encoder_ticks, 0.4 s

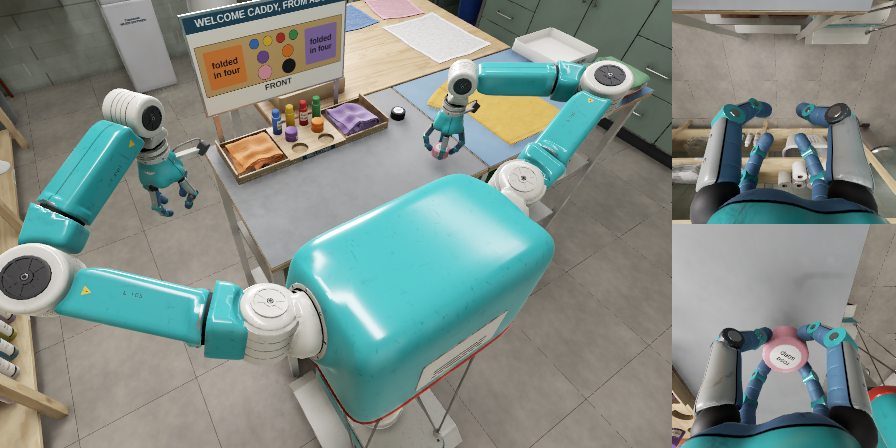R joints 108 102 -97 129 107 -82 -89, 345 -380 61, 1 0 -100, -71 71 -1, 41, tips 0 -26 123, 28 0 123, 0 29 123, -27 0 122. L joints 90 78 -55 107 -70 107 -82, 421 316 158, -1 -1 -100, -72 -70 1, 40, tips 0 27 123, 27 0 123, 0 -27 123, -27 0 123. Torso joints 325. Base. Camera -200 326 747, 52 -35 -78, -53 -85 2
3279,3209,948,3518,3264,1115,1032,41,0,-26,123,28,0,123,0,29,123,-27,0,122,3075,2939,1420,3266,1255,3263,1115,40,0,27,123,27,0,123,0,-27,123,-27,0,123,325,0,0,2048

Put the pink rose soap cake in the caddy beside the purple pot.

3281,2974,968,3399,3279,1146,1145,27,0,-13,118,10,0,116,0,11,116,-11,0,116,3074,2940,1420,3266,1255,3262,1115,40,0,27,123,27,0,123,0,-27,123,-27,0,123,325,0,0,2048
